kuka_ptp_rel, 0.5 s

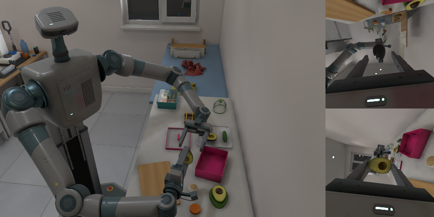R joints 50 11 -51 63 130 -71 3, 623 131 208, -29 96 -1, 1 -1 -100, 87. L joints 38 61 -59 96 -12 43 -108, 601 211 202, 29 -96 -2, 96 29 0, 87. Torso joints 821. Base. Camera 1018 -550 989, -50 66 -56, 80 60 -2

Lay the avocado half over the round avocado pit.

R: PTP_REL {A1 -0.02, A2 -0.12, A3 -0.03, A4 0.22, A5 -0.15, A6 0.24, A7 0.20}
R: GRIP(85.0)
L: PTP_REL {A1 0.14, A2 -0.10, A3 -0.05, A4 0.06, A5 -0.08, A6 -0.15, A7 0.15}
